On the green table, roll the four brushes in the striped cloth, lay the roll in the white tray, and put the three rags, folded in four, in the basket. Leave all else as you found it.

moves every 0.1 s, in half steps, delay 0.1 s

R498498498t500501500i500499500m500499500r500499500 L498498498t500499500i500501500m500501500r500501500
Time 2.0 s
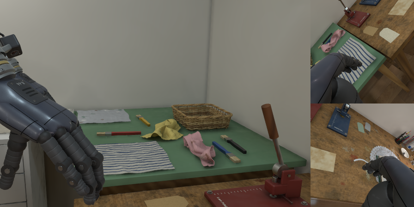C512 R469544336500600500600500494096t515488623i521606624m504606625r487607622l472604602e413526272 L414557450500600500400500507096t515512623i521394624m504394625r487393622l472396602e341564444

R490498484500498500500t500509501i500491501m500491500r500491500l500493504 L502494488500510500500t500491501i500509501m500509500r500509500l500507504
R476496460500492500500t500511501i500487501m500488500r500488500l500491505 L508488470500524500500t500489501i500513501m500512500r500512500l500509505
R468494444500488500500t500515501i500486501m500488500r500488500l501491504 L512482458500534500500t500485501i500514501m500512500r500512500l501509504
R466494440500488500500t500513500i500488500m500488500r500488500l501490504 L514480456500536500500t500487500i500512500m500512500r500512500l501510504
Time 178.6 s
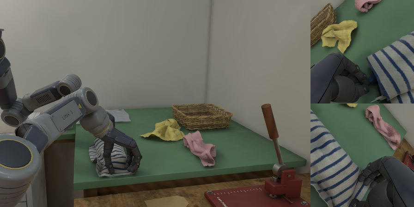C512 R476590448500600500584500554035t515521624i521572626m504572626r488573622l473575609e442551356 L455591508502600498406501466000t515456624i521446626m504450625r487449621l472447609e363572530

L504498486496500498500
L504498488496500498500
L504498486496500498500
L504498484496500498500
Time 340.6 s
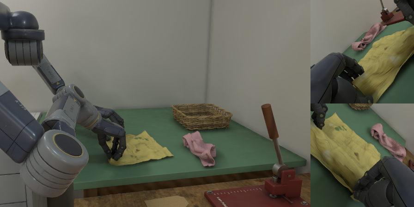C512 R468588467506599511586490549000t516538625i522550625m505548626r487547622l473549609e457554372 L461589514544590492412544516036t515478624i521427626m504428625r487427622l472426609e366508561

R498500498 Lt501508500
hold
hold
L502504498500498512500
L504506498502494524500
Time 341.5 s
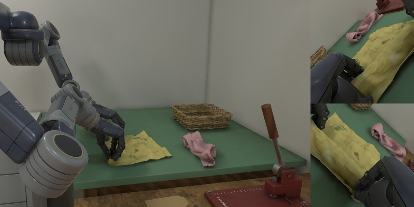C512 R467588467505599511586490549000t516538625i522550626m505548626r487547622l473549609e457554372 L461590514526596495404526512036t515479624i521427626m504428625r487427622l472426609e387494564

Lt500500501i500503500m500501500r500506500l500506500e520494498
Lt500493499i500506499m500503500r500507500l500507500e470530508
L496504500500500500500t500492498i500507499m500504499r500507500l500507500e448550510
Lt500495499i500504499r500504500l500504500e446552508
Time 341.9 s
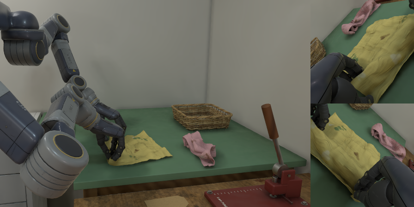C512 R467588467505599511586490549000t516538625i522550626m505548626r487547622l473549609e457554372 L461590514515599497402515509033t515477625i521430625m504429625r487432622l472430609e393490564

Lt500499500m500502500r500503500l500503500e450548504
Lt500502500e450546502
Lt500502501r500502500e452548498
Ll500501500e454548496
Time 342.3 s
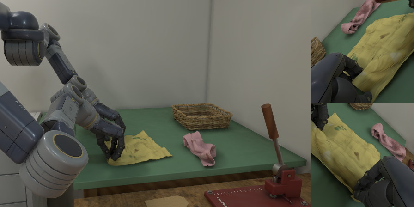C512 R467588467505599511586490549000t516538625i522550625m505548626r487547622l473549609e457554372 L461591514515599498402515509024t516472623i521434625m504432625r487436622l472435609e382500565

L500500498502498506500t500502501i500500501e492524500
L504504498502496518500m500501500r500501500l500501500
L506504498502496520500t499503500i500499500m501500500r500499500l501500500
L506502498t500505500i500496500m500497500r500494500l500495500
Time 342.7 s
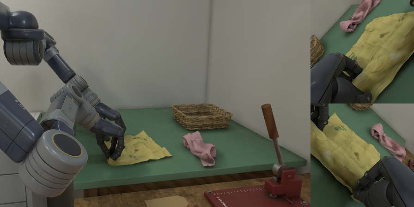C512 R467588467506599511586490549000t516538625i522550625m505548626r487547622l473549609e457554372 L461591514509600498401509507024t515472624i521434625m504432625r487438622l472436609e382503565

L504502498502498502500t500508500i500492500m500493500r500490500l500489500
L502500500t500509500i500490500m500490500r500490500l500487500
L504500500t500509501m500493500r500490500l500489500
L504500500t500511501i500493500m500493500r500490500l500492500
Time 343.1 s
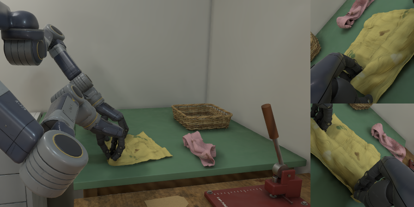C512 R467588467505599511586490549000t516538625i522550625m505548626r487547622l473549609e457554372 L462591514504600499400504506037t515478624i521427625m504426625r487429622l472426609e388499566

L504500500t500511500i500494500m500495500r500492500l500494500
L504502500t500512500i500495500m500495500r500494500l500495500
L504502500t500512500i500495500m500495500r500495500l500494500
L504500498t500511500i500496500m500496500r500495500l501498500
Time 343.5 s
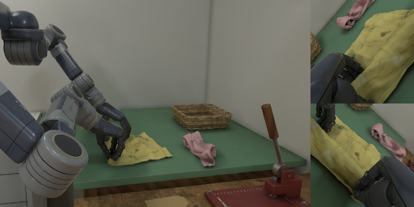C512 R467588467505599511586490549000t516538625i522550626m505548626r487547622l473549609e457554372 L464591514504600499400504506056t515489624i521418625m504418625r487418622l472416609e390499566

L504500498t500511499i500494500m500494500r500494500l501497500
L504500500t499509499i500496500m500496500
L504500500t499509499i500495500m500495500r500495500l500494498
L504500498t498506500
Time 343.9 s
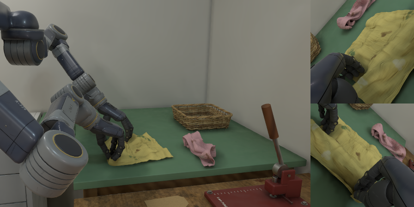C512 R467588467505599511586490549000t516538625i522550626m505548626r487547622l473549609e457554372 L465591514504600499400504506071t516499624i521413625m504413625r487412622l473411609e391499566

L504500498t498506500i500495500m500495500r500495500l499494498
L504500498t498504500
L504498498t498502500
Lt499499500
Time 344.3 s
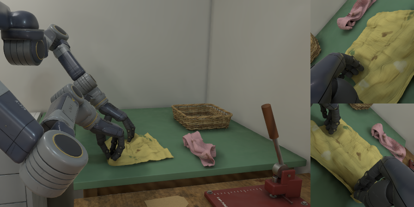C512 R467588467505599511586490549000t516538625i522550626m505548626r487547622l473549609e457554372 L466591514504600499400504506083t515506624i521408625m504408625r487407622l472407608e393499566

L498500500t500493501i500503500m500502500r500507500l500506502
Lt501485502i500507501m500504500
Lt501478502i500511501m500506500
Lt501482501r500503500l500503500
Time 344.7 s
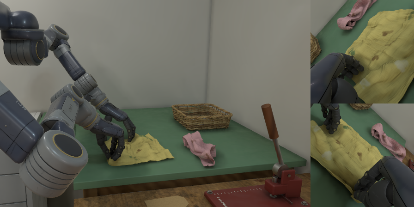C512 R467588467505599511586490549000t516538625i522550625m505548626r487547622l473549609e457554372 L466591514504600499400504506078t515502624i521410625m504409625r487411622l472410609e393499566

Lt500491500i500503500r500503500
Li500500499m500503500r500505500l500504500
Lt500500499i500501499m500503500r500506500l500505500
L498500498500500494500t500501499m500503500r500506500l500506500
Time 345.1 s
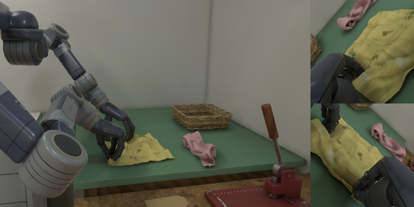C512 R467588467505599511586490549000t516538625i522550625m505548626r487547622l473549609e457554372 L466591514504600499400504506059t515490625i521417626m504414625r487416622l472414609e393498566

L492496498498500482500m500503500l500505500
L488490498496500470500t500499500i500502500m500503500r500504500l500504500
L486488498496500464500t500500501i500497500m500499500r500499500l500501500
L488488498498500466500t500506500i500492500m500494500r500489500l501491500e386582466
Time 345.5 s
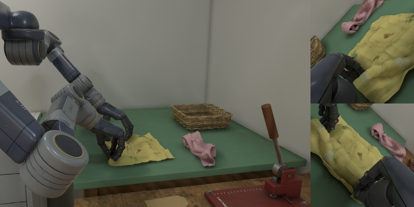C512 R467588467505599511586490549000t516538625i522550625m505548626r487547622l473549609e457554372 L466590514515599498401515506057t515490624i521419625m504417625r487422622l472421609e381507565

L490492498500500478500t500509500i500491500m500492500r500487500l501489500e440538476
L494498498500500490500t500506499i500497500m500497500r500493499l501492500e480506492
L494502498500500494500l500498500e498492500
L490504500t501500500i500501500m500501500r500505500l500504500e504486502
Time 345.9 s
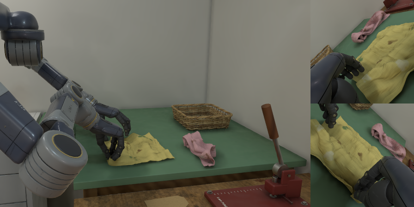C512 R467588467505599511586490549000t516538625i522550625m505548626r487547622l473549609e457554372 L464588514531595498405531506068t515494625i521411625m504411625r487411622l473410609e365517560

L490504500500500496500t501487500i500507500m500504500r500506500l500506500e502486504
L490504500498498494500t500495500i500505500m500505500l500503500e496494500
L490504500498498494500i500505500m500505500l500501500e496494500
L492502500500500494500t500499500i500505500m500505500r500504500l500503500e498494500
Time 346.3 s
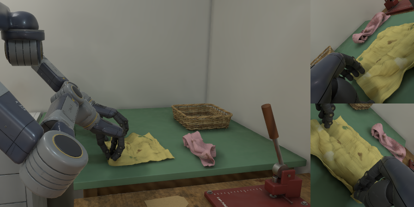C512 R467588467505599511586490549000t516538625i522550625m505548626r487547622l473549609e457554372 L462588514535594497407535505054t515485624i521417625m504416625r487417621l473415609e366513561

L492502500t500501500i500501500m500501500r500504500l500505500e504490502
L492502500500500496500t501492500i500505500m500502500r500505500l500505500e504494500
L492502500500500494500t500499500i500504500m500505500r500504500e500496500
L490502500500500494500t500497500i500505500r500505500l500504500e502494500
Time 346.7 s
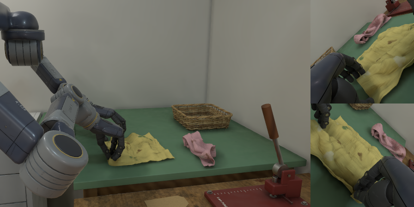C512 R467588467505599511586490549000t516538625i522550625m505548626r487547622l473549609e457554372 L461589514538593497408538506048t515482624i521420625m504418625r487421621l473420609e366511561

L492500498500500496500i500505500m500505500l500504500e502496500
L494500498500500496500t499499501i500505500m500505500r500505500l500504500e502498500
Lt500498501i500505500m500505500r500504500l500504500e502500500
Lm500505500
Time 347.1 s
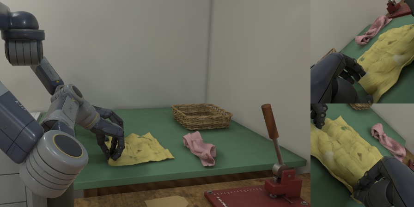C512 R467588467505599511586490549000t516538625i522550625m505548626r487547622l473549609e457554372 L460589514541591497409541506037t515478624i521427625m504425625r487427622l473424609e366510561

Lt501490498i500507499m500503499r500505500l500506500
Lt502476492i500514496m500507498r500505500l500506500
Lt502473491i499516496m500508498r500505500l500505500
Lt501487496i500508498m500505499r500504500l500504500
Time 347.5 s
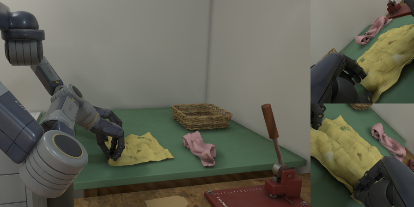C512 R467588467505599511586490549000t516538625i522550625m505548626r487547622l473549609e457554372 L460589515541591497409541506019t516467622i521435624m504431624r487432622l473431609e366510561

Lt499503502i500500501m500502500r500505500l500504500
Lt500502502i500502500m500502500r500505500l500505500
Lt501490496i500509497m500505499
Lt503478489i499514495m500508498r500503500l500503500
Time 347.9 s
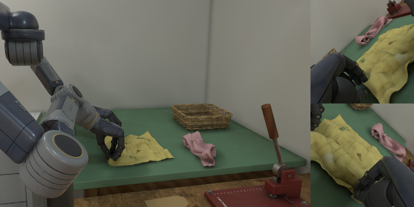C512 R467588467505599511586490549000t516538625i522550625m505548626r487547622l473549609e457554372 L460589514541591497409541506003t516457620i521442623m504436623r487438622l472436609e366510561

Lt503478489i499514495m500508498l500502500
Lr500502500l500502500
Lt504479488i500516494m500504499r500503500l500503500
Lt504478488i500518494m500504500r500504500l500504500
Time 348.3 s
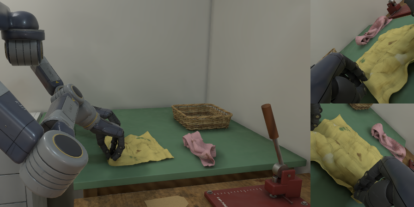C512 R467588467505599511586490549000t516538625i522550625m505548626r487547622l473549609e457554372 L460589514541591497409541506000t516453619i520442624m504445621r487441622l472439609e366510561

Li499518493
L496490500t503477487i498519492m501503499r500503500l500503500
L492484500t504476486i499520492m501504499r500503500l500503500e502478500
L490480498e502470502
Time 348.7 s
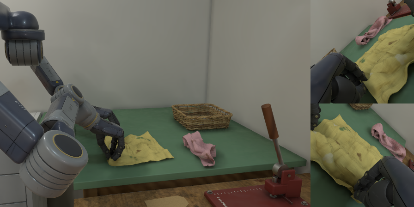C512 R467588467505599511586490549000t516538625i522550625m505548626r487547622l473549609e457554372 L460588515541591497409541506000t514452620i518443624m504448622r487445622l472443609e366510561

L490480498e504474498
L492482500t506475486i503521492r500501500l500501500e502472500
L492482500i503521491m500504498r500501500e502474498
L492480498l500501500e504472498
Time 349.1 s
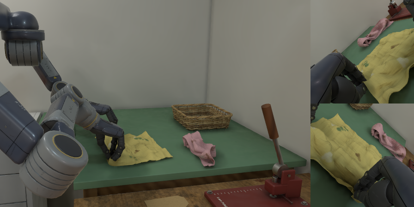C512 R467588467505599511586490549000t516538625i522550626m505548626r487547622l473549609e457554372 L458584515541591497409541506000t515453620i520443625m505448622r487448622l472446609e366502561

L492482498t504474485i499522490m500504498r500502500l500501500e502474498
L494490498e500484500
hold
L498498498m500504498l500501500
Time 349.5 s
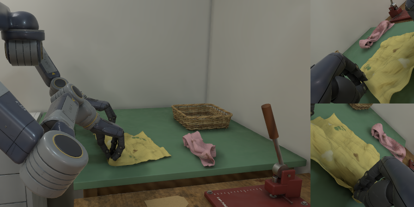C512 R467588467505599511586490549000t516538625i522550626m505548626r487547622l473549609e457554372 L457581515541591497409541506000t515453621i520443625m504449622r487449622l472447609e366498560

hold
hold
hold
R502500496 L504500496t504473484 B499500501
R508500494502502500500 L510500496500502500500 B496500504
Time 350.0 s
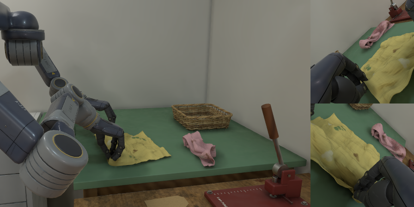C512 R467588467505599511586490549000t516538625i522550626m505548626r487547622l473549609e457554372 L457581515541591497409541506000t515453621i520443625m504450622r487450622l472448609e366498560

R514498492 L518498494 B493499506
R518498490500504498500 L522498492500504500500 B491499508
R522498486500506498500 L528498488500504500500i499523490 B490499510
R528498484500506500500 L536498488500504500500 B488499512
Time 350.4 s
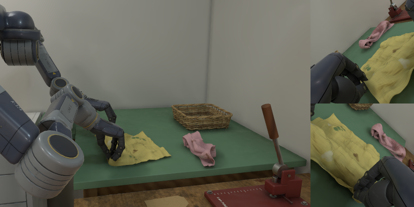C512 R467588467506599511586489549000t516538625i522550626m505548626r487547622l473549609e455554371 L457581515541591497409541506000t515452621i520443625m504449622r487450622l472448609e367499562

R532500484500506500500 L540498486500506500500m501504498e562500512 B487498514
R534498484500506500500 L542498484500506498500t504473484e564500512 B486498515
R534498482500506500500 L542498484500506498500r500501500 B485498515
R534500480500506500500 L544498484500506500500l501501500 B484498515
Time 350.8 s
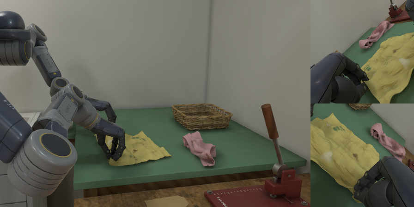C512 R468588467505599511587490549000t516538625i522550626m505548626r487547622l473549609e451553370 L457581515541591497409541506000t517453621i522444626m505451622r487450622l472448609e369499564

R532500482500506500500e502492484 L544498484500506500500m500504499 B485498515
R532498484500506500500e504490486 L542498486502506500500 B486499514
R530498484500504500500e502492488 L540500488 B487499513
R528498486500504498500e500496488 L534500488500504498500t503472484i497523490 B488499512
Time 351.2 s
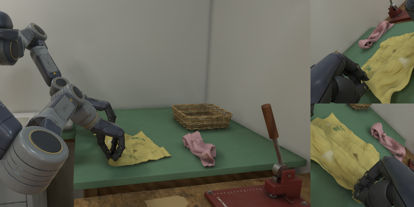C512 R467588467505599511587490549000t516538625i522550626m505548626r487547622l473549609e449551370 L457581515541591497409541506000t517453621i523444626m505451622r487451622l473449609e370499564

R522498488500504498500e500498492 L528498488500504498500 B490498510
R516500490500504500500e500498494 L522496490500504500500 B492499508
R512500492 L516498494t504472483i498524489m500504498r500501500 B494499506
R508500494 L508500496l500501500 B496500503
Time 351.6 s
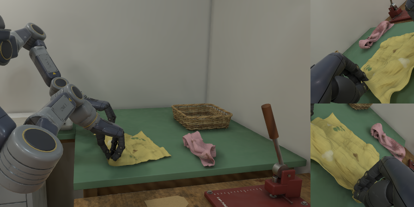C512 R467588467506599511586490549000t516538625i522550626m505548626r487547622l473549609e446551370 L457581515541591497409541506000t516452622i521443626m505451623r487451622l473449609e369499563

L502500498
L500498498
hold
hold
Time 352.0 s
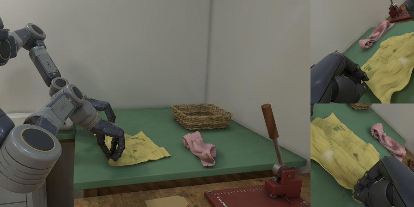C512 R467588467505599511586490549000t516538625i522550625m505548626r487547622l473549609e446550369 L457581515541591497409541505000t517452622i522443626m505452622r487451622l473450609e369499563

hold
hold
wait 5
Le490514502
Le468540504
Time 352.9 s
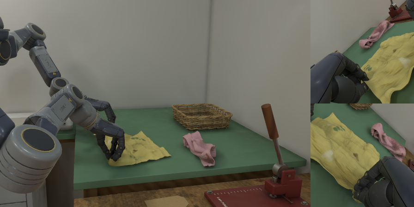C512 R467588467505599511586490550000t516538625i522550626m505548626r487547622l473549609e446550369 L457581515541591497409541505000t517452622i522443626m505452622r487451622l473450609e369499563

Le452556504
Le448564500
Le454562496
Le462558492
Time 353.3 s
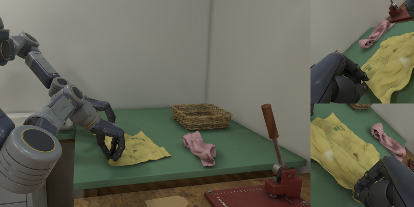C512 R467588467505599511586490550000t516538625i522550626m505548626r487547622l473549609e446550369 L457581515541591497409541505000t517452622i522443626m505452622r487452622l473450609e360509564

Le460558490
Le462558486
Le468558482
Le472556480
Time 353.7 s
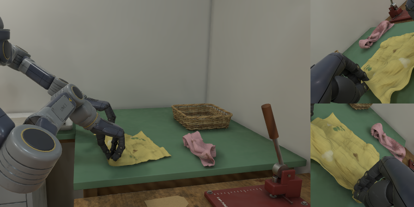C512 R467588467505599511586490550000t516538625i522550625m505548626r487547622l473549609e446550369 L457581515541591497409541505000t517452622i522443626m505452622r487452622l473450609e349525560

Le472556478
Le474558474
Le476558470
L498504502502500506500e496528486
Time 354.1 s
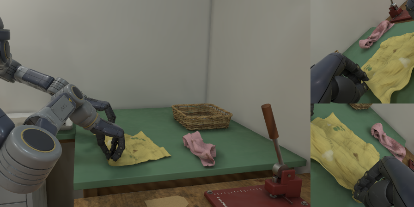C512 R467588467505599511586490550000t516538625i522550626m505548626r487547622l473549609e446551369 L457581515541591497409541505000t517452622i522443626m505452622r487452622l473450609e343537554

L496512508502500518500e526478516
L494516512504500526500e546446534
L494518514504500528500e554436534
L494516512504500526500
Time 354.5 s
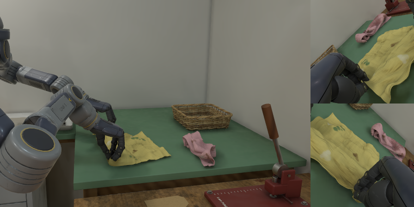C512 R467588467506599511586490550000t516538625i522550625m505548626r487547622l473549609e446550369 L456584516530595498405530506000t517452622i522443626m505452622r487452622l473450609e348533558

L494514510502500524500
L496514508502500522500
Rm500487493 L496514510502500520500
L498510506502500514500t503477487i497521491m500501499r500498500l499498500
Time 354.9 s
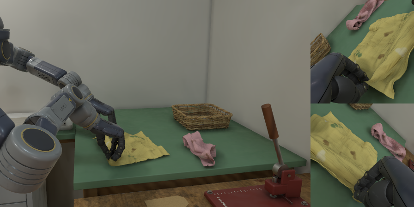C512 R467588467506599511586490550000t516538625i522550625m505549626r487547622l473549609e446550369 L455588519512599499401512506000t517452622i522443626m505452622r487452622l473450609e358521562

L498504504t500494496i498509496m500494501r500492500l500495500
Lt499513502i498496499m500491502r500486501l499486501
Lt498518503i498492500m499486503r500490500l499488500
Rm502490494 Lt499520503i499491500r500491500l499490500
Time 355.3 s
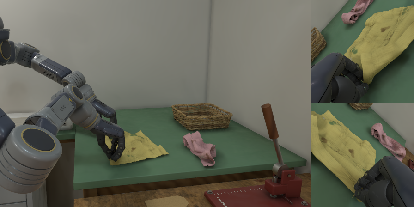C512 R467588467505599511586490550000t515541624i522551626m503546625r487547622l473549609e446550369 L454589520506600500400506506000t516454621i522443626m505447623r487444622l472444610e361517563

Lt499511502i500494500m500493501l501495499
Lt500503500i500499499m500497500
Lt500499500i500501500m500499500
L498492500t500506500i500494500m500492500r500493500l500492500
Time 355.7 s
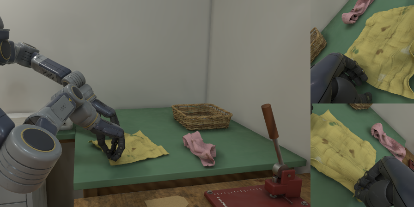C512 R467588467505599511586490550000t515541624i522551626m503546625r487547622l473549609e446550369 L454589520506600500400506506021t515472625i521435625m504436625r487436622l472434609e361517563

L494484504500500502500t500506500r500493500
L492478506m500494500l500494500
L492476506
L494474506
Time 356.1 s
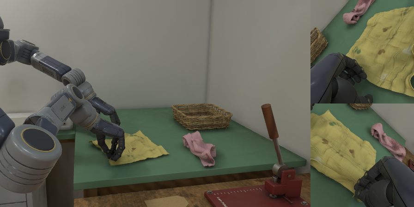C512 R467588467505599511586490550000t515541624i522551626m503546625r487547622l473549609e446550369 L453587521505600500400505506033t515477624i521430625m504429625r487429622l472426609e361514564

L494474508
L488478504
L482480498
L478480494
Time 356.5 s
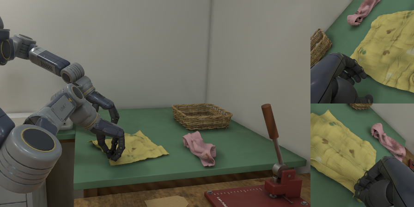C512 R467588467505599511586490550000t515541624i522551626m503546625r487547622l473549609e446550369 L452582523505600500400505506033t515477624i521429625m504429625r487428622l472426609e358508563

L476482494
L482488492
L492494496
L498498498
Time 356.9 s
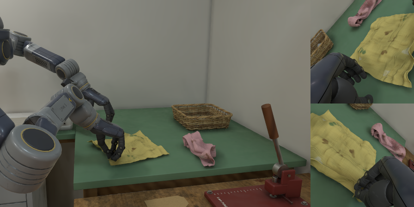C512 R467588467506599511586490550000t515541624i522551626m503546625r487547622l473549609e446550369 L447578522505600500400505506033t515477624i521429625m504429625r487428622l472426609e354506563

hold
hold
hold
L498506480498494500500t500501500i500499500m500499500r500499500l500499500
L500514462496486500500e522550502
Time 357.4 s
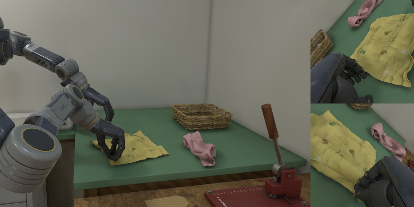C512 R467588467505599511586490550000t515541624i522551626m503546625r487547622l473549609e446550369 L447578522505600500400505505033t515477624i521429625m504429625r487428622l472426609e354508563

L500518454496484500500
L500518454496486500500
L500516454496486500500
L500516458496486498500
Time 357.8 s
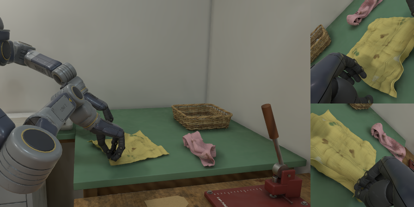C512 R467588467505599511586490550000t515541624i522551626m503546625r487547622l473549609e446551369 L448582513505600497400505495035t515478624i521428625m504428625r487428622l472425609e358518563

L498516470498490498500
L498516484
L498516492
L500516494
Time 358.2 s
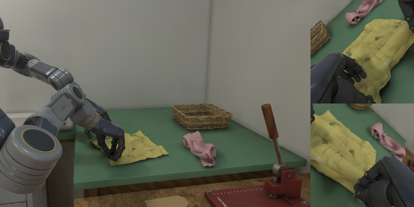C512 R467588467505599511586490550000t515541624i522551626m503546625r487547622l473549609e446551369 L448586507506600495401505488035t515478624i521428625m504428625r487428622l472425609e362528561

L500514496
L498512498
L498512498
L498512498
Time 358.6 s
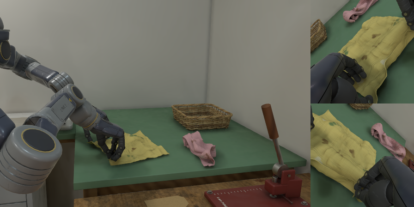C512 R467588467505599511586490550000t515541624i522551626m503546625r487547622l473549609e446551369 L448589506506600495401505488035t515478624i521428625m504428625r487428622l472425609e362530561

L498512500
L498510500
Lt500501500
hold
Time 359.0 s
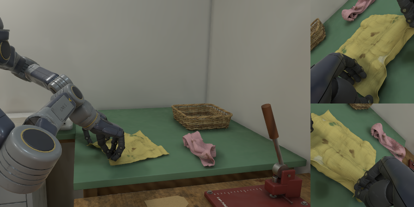C512 R467588467506599511586490550000t515541624i522551626m503546625r487547622l473549609e446551369 L448591506506600495401505488035t515478624i521428625m504428625r487428622l472425609e362532560

L500508500
hold
L498508500500500500500t501498501i500504500m500504500r500505500l500504500
Lt500497501m500505500r500506500l500505500
